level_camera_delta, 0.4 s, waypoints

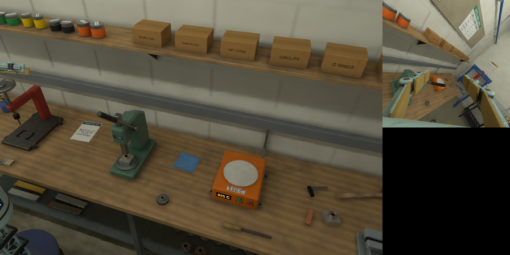R -700 592 1077, 93 27 26, 37 -53 -77, 112. Base. Camera 2274, 0 64 76, 100 0 0

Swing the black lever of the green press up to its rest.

R536524486452489483463
